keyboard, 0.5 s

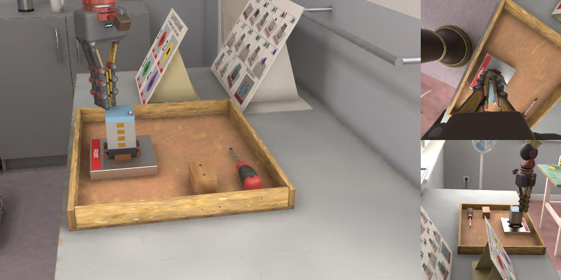R -210 359 1049, 0 100 0, 74 0 67, 7. Base. Camera 494, 0 40 92, 100 0 0

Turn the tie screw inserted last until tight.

> d5 w1 e60 x7
